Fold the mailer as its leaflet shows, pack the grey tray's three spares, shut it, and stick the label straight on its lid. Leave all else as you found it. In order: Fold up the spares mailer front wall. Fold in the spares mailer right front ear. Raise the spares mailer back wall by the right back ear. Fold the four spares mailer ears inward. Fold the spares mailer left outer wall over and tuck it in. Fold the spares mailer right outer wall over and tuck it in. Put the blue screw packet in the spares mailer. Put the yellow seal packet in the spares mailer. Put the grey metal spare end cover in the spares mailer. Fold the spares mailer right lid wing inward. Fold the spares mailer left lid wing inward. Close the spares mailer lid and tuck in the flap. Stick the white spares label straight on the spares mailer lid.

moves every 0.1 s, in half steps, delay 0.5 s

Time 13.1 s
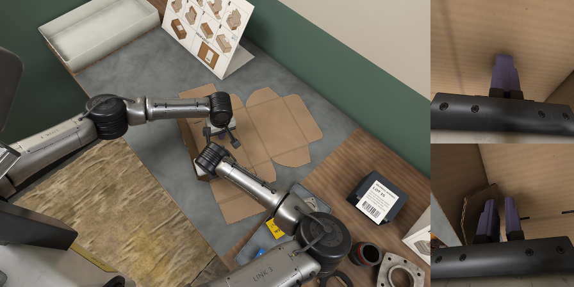C564 R495707333492597524595500531012e554643265 L504714367501600500405501469000e425653350

R596504454485496495500e519476446
R596508454485496495500e515480451
R595510452485494495500e512486453
R595510452485494495500e510488454
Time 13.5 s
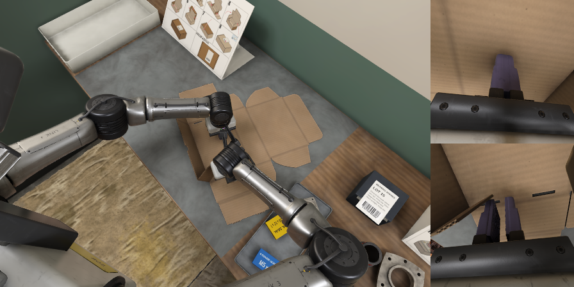C564 R515706325495599516595500532012e559638253 L504714367501600500405501469000e425653350

R588508456487494494500e508488463
R555506471
hold
R498502497498500501500
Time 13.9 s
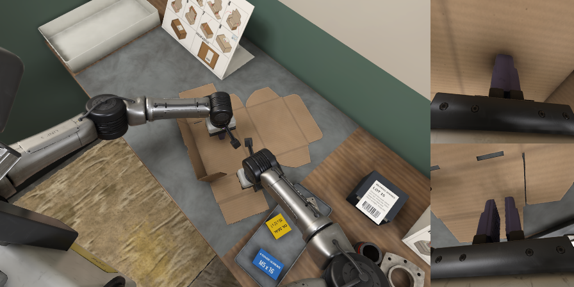C564 R533707317498600506594500535012e563634242 L504714367501600500405501469000e425653350

hold
hold
hold
hold
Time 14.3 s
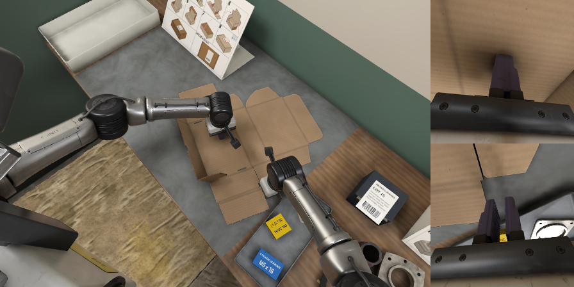C564 R546708311500600501593500538012e564633237 L504714367501600500405501469000e425653350

hold
R495504496
hold
R495502496
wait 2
R507520508500498500510
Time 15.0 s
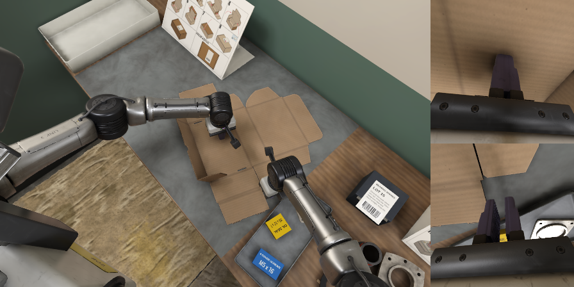C564 R546708311500600500593500538012e564633237 L504714367501600500405501469000e425653350

R513538518499494498500
R508538516
R499526510500498500500
R497512507
R493506509
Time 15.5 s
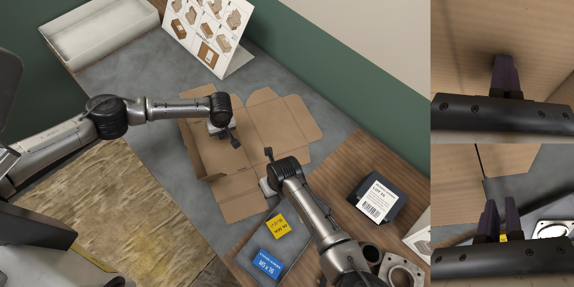C564 R545709311500600500593500538012e563634238 L504714367501600500405501469000e425653350

R492504507
R491502505501500497500
R493500504505500485500
R493498504511500472500
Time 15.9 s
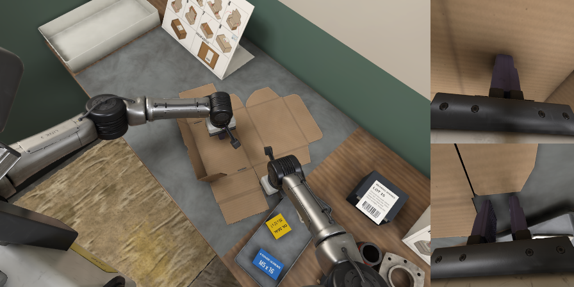C564 R547715315500600500592500540022e562636242 L504714367501600500405501469000e425653350

R492496507514502466500
R492496507517504466500
R492498510521512480500
R489500509526516496500
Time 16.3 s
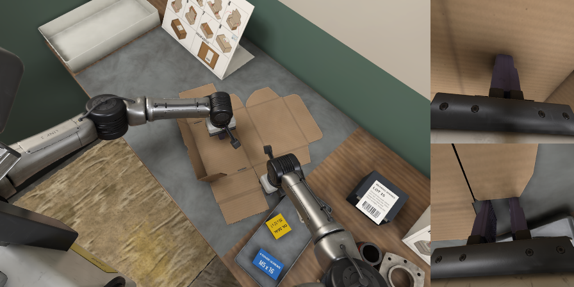C564 R547715316504600500591496540022e562636243 L504714367500600500405500469000e425653350

R488496512530512508500
R488492514533504513500
R486480523537500515500
R483468529537498515500e505488466
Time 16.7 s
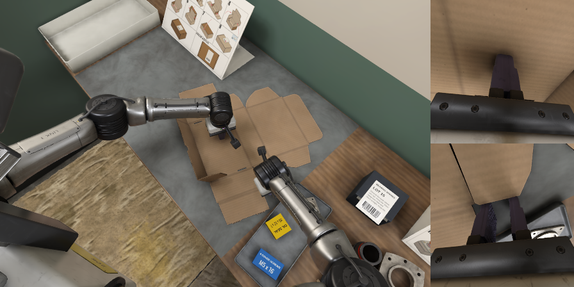C564 R547713316525596509589474536022e562636242 L504714367500600500405501469000e425653350

R478460537535494519500e503490475
R476460545530488522500e502492487
R475468552516488523500e500494512
R477476556502490522500e498488543
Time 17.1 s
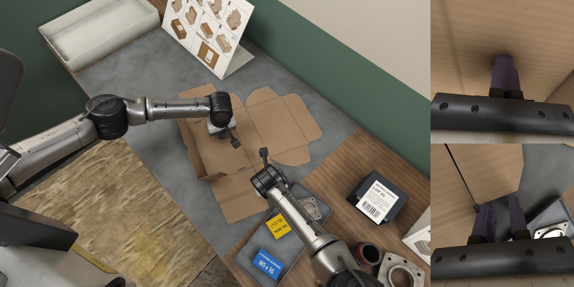C564 R547712317522594525593472525021e563637234 L504714367500600500405500469000e425653350

R473488560490490518500e493492570
R473500563481492511500
R473516560476496503500
R476528554475498497500
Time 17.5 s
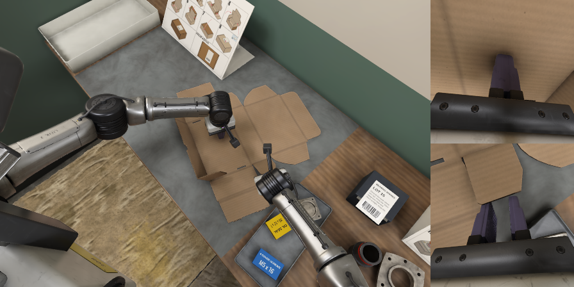C564 R543704325508589546595479524022e564635232 L504714368500600500405500469000e425653350

R480544545473500493500
R484550535473500490500
R491538520481500492500
R500514504
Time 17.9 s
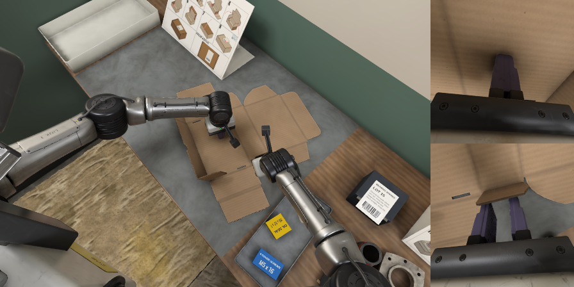C564 R538702338496592538595492531022e561634248 L504714368500600500405500469000e425653350

R533492492497502495500
R559480490495502491500
R571476490496502489500
R567478490495502487500e506478494
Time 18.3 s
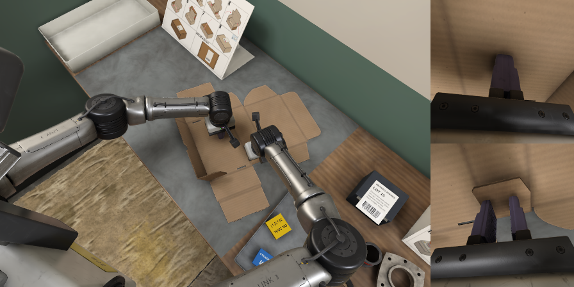C564 R535711348500598520594493533022e555637265 L504714368500600500405500469000e425653350

R560488483493502485500e505480497
R553494480491500485500 Le502502496
R529498475490500487500
R501494478492500491500
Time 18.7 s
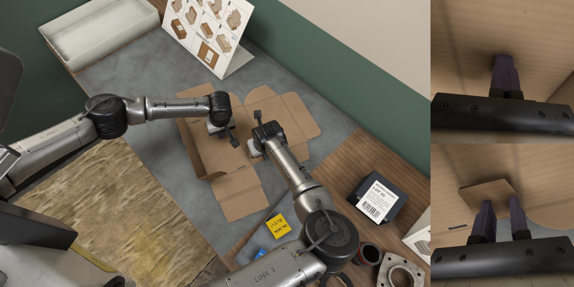C564 R543709348504598517594490532022e556635264 L504714368500600500405500469000e425653350

R477490481492500495500
R468480482493500497500
R458466481496500498500
R448460475498500497500
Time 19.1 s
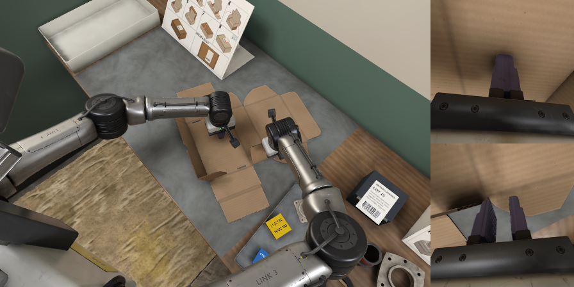C564 R555705345515598511593482533022e557631263 L504714368500600500405500469000e425652350

R437462473501500495500
R430470472502500492500
R424482471504500491500
R421496470504498491500
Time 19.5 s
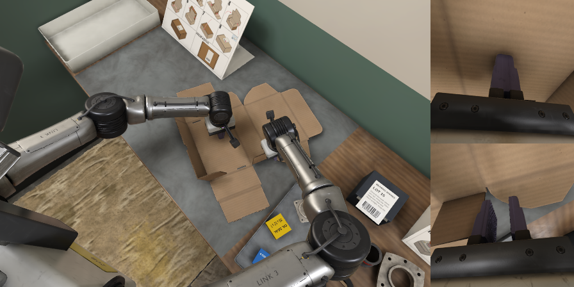C564 R551702342518598507592480533021e557629263 L504714368500600500405500469000e425652350

R421512470
R424522471498500504500
R433522475492500519500e495512510
R444518477488500531500e500508500
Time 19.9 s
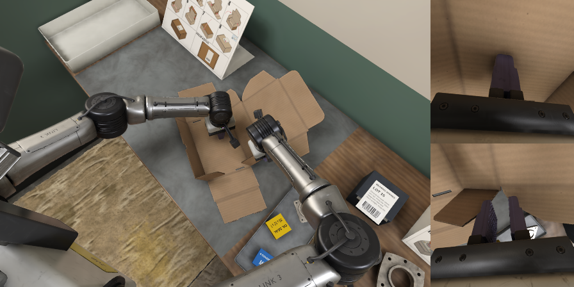C564 R538694337526596509591473532021e558625261 L504714367500600500405500469000e425652350

R456514482487500536500
R462512483487500536500
R474506488491500524500
R489504493496500512500
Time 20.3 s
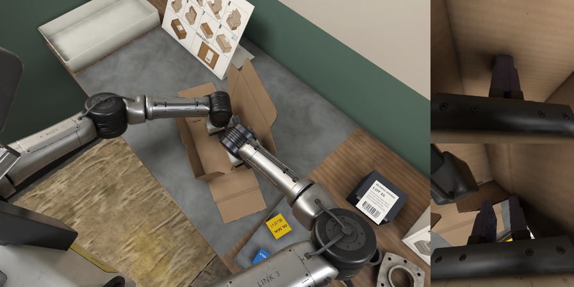C564 R523696332523597508591475533021e557627264 L504714367500600500405500469000e425652350

hold
hold
L496480498500498500536
L491442501499496498500
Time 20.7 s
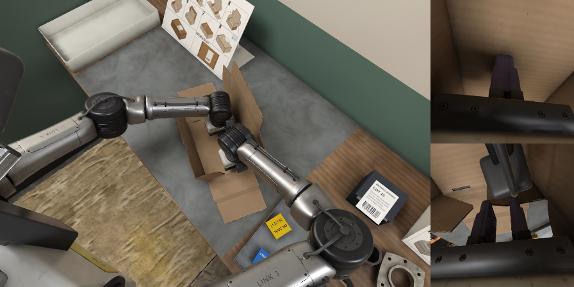C564 R516698330503600501594497534022e557629263 L504714367500600500405500469000e425652350

L476420503502496492500
L452428501505498485500
L427444495508500479500
L410454486510500473500e366494564
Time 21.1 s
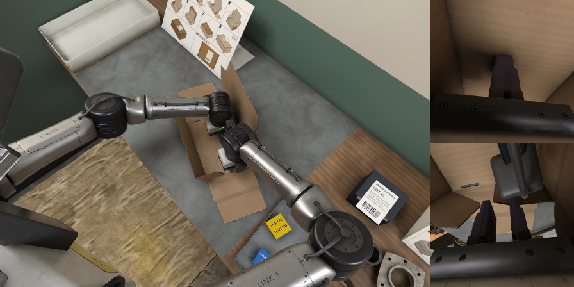C564 R515698330500600500594500534022e557629263 L503713367500600500405500469000e425652351

L405462482510500470500e363496552
L406466484509500469500
L415482483511500468500
L428504481511500468500
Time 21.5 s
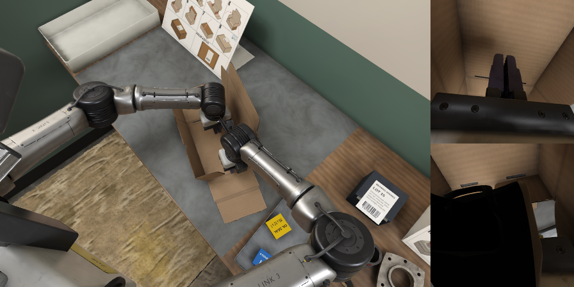C564 R515698329500600500594500534022e557629263 L497700367507600503406508468012e409648363

L449530482509500469500
L472546489508500474500
L500558500505500485500
L520556507
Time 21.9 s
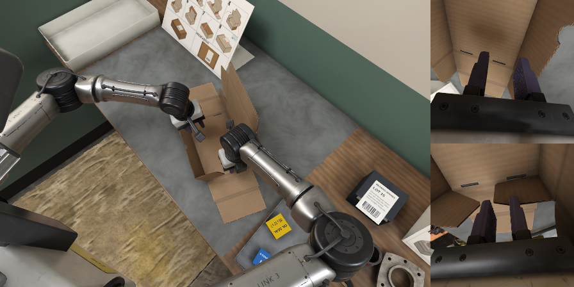C564 R515698329500600500594500534022e557629263 L476692364531594512411534469036e381648371

L520538507
hold
hold
hold
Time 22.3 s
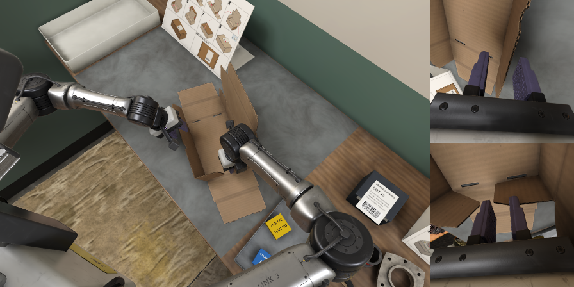C564 R515698329500600500594500534022e557629263 L469698362547587517418550472036e368656369

L497500499499500498500
L500500500499500498464
hold
hold
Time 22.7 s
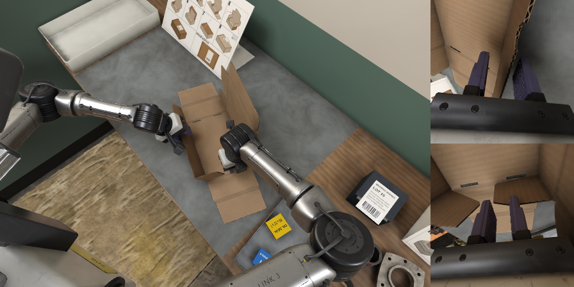C564 R515698329500600500594500534022e557629263 L473704363548586517419551472036e370659368

hold
hold
hold
hold
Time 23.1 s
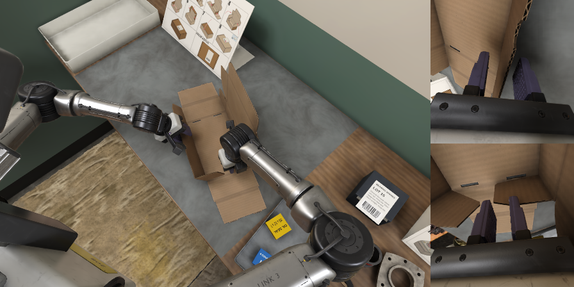C564 R515698329500600500594500534022e557629263 L472704363548586517419551472036e370659368

hold
hold
hold
hold
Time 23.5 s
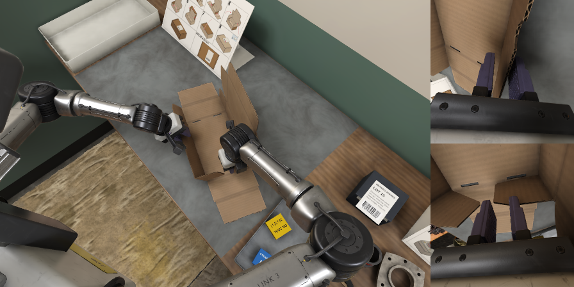C564 R515698329500600500594500534022e557629263 L473704363548586517419551472010e370659368

hold
R493504516500490500500 L489498497497490507500
R487504533500480500500 L479496496493478516500
R488504542500474500500 L474494499491472520500
R492502542500472500500 L475494501491470520500
R496502540500470500500 L481496500490470518500
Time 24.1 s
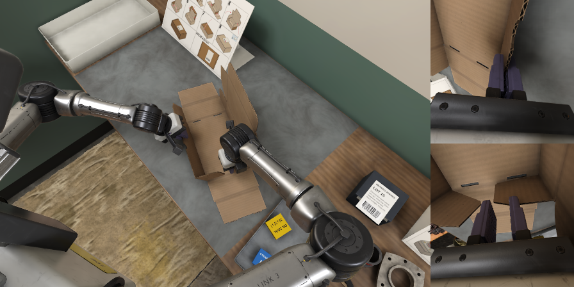C564 R515698329500600500594500534022e557629263 L472705363548586517419551472003e370659368

R496502540500470500500 L483498499487470517500
R494502544500472500500 L482496501487470517500
R492502545500472500500 L480496502487470517500
R492502545500472500500 L483498503486470515500
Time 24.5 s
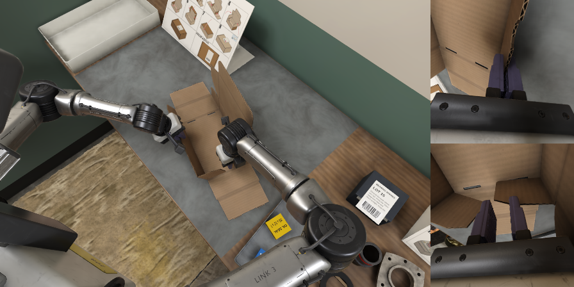C564 R513698336500600500589500546022e554629269 L468704362536591519419541458003e372658369

R491502543500472500500 L485498502485470514500
R490502546500472500500 L486498504485470514500
R488502547500472500500e472498535 L485498507482472513500
R487502548500472500500e469500537 L486500508482472513500
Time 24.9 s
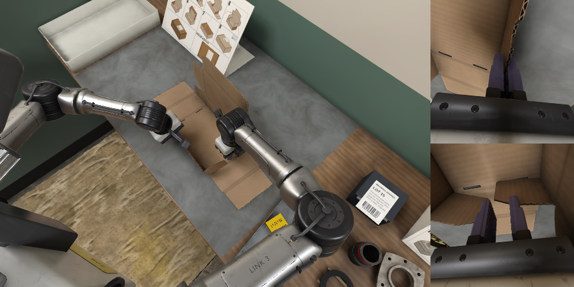C564 R513698344500600500577500563022e550630276 L464703362520596517425526439003e375657369

R485502542500474500500e472502531 L488500507483472510500
R485506518500482500500e484504516 L490500503490482506500
R486510492e500502500 L497500502497492502500
R491520485
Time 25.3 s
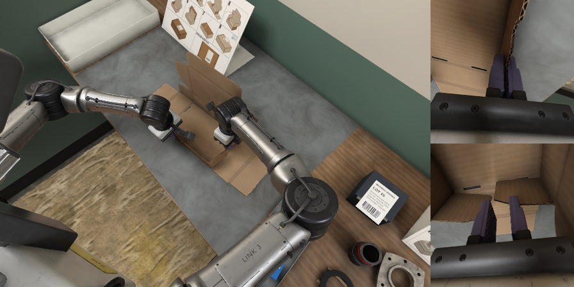C564 R511698355500600500561500579022e544631284 L461703363506600507439509421003e377657368

R496532489
R495532491
hold
hold
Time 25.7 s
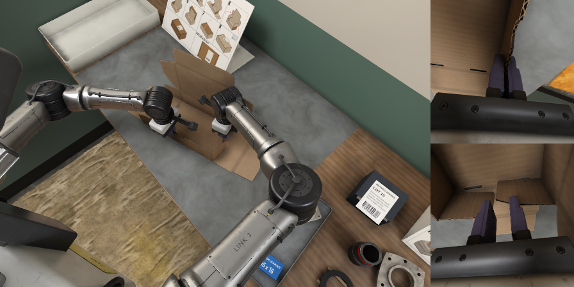C564 R508698360500600500550500586022e541631288 L459703364500600500448500414003e377657368

R496530489
L501498497502498499540
L499498498502498499540
L496498498502500499540
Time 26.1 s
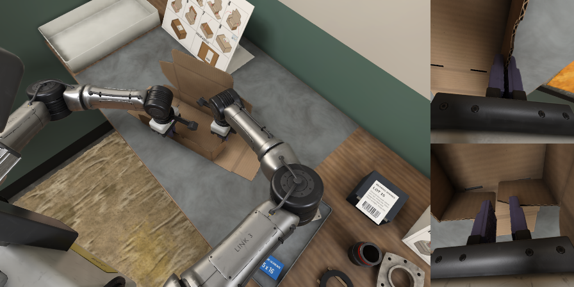C564 R508699360501600502550498586022e541631287 L459703364500600500448499414003e377658368

L496498498502500499540
L496498498500500500540
L496500498500500500540
L491500501499500498540
L471504518496500493540
L450508537493500488540
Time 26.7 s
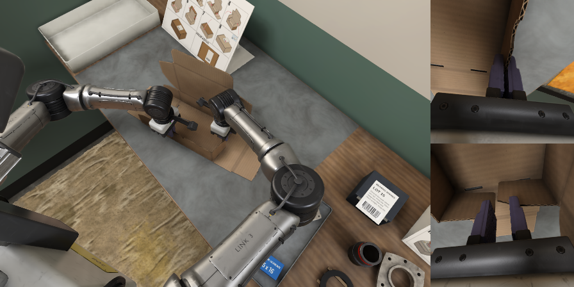C564 R508699360501600502550497586022e541631287 L459703364500600500448500415015e377657368

L438510549491500485540
L437510550491500485540
L438510549491500485533e425492496
L441510549491500485500
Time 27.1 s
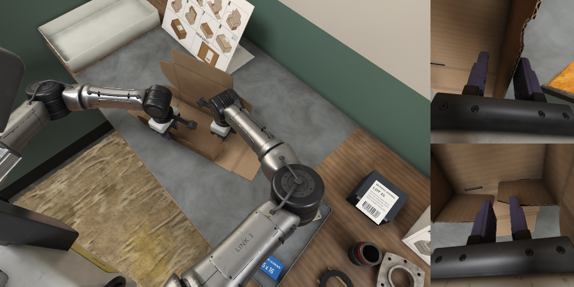C564 R508699360501600502550497586022e541631287 L456703367503600498448500415048e374658369

L449508551491500485500
L464508552490500487500
L497506553491500489500
L529506548494500490500
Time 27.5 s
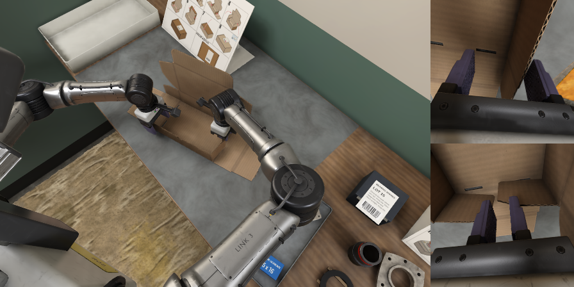C564 R508699360501600502550497586022e541631287 L444705378515599492448501415084e358657368

L558504526
L573506501500500500500
L585508475503500505500
L578510463
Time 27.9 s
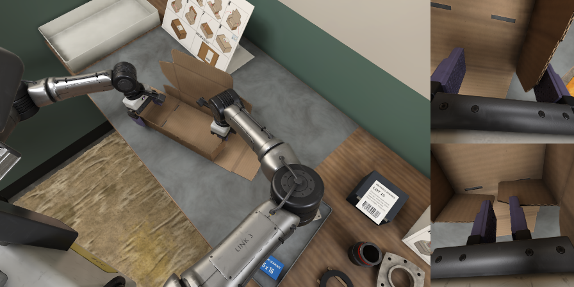C564 R508699360501600502550497586022e541631287 L440706390524596485448500415094e351657367

L517506490498498497500
L447502527492498486500
L400502551488498479500e408498495
L398502552487500478500
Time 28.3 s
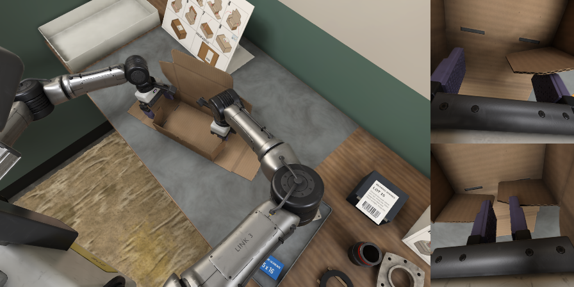C564 R508699360501600502550497586022e541631287 L453707391524596485447500415094e366659368

L417500548489500481500
L437502543491500485500
L462502546491500485500
L486504550491500485500
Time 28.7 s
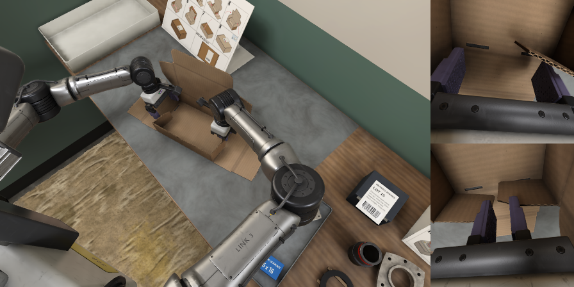C564 R508699360501600502550498587022e541631287 L448707395531593481448500415094e360659368

L517502544493500488500
L538502528495500491500
L550502502497500495500
L549502480
